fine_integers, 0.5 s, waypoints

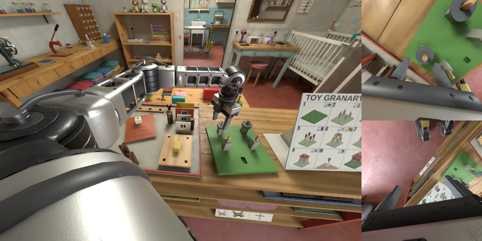R 344 -212 385, 0 0 -100, 0 100 0, 110. L 512 199 101, 1 0 -100, -37 -93 0, 60. Base. Head 43 43. Camera 101 56 480, 53 50 -68, 69 -73 0
34355,-21243,38481,0,-31413,-12,11000,51213,19923,10066,-30821,5940,-81,5973,0,0,0,7557,7496

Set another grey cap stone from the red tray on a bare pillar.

34325,-21182,38505,-1,-31417,0,11000,35398,31377,10626,-30843,5916,-49,6373,-15,-6,1,7546,7496
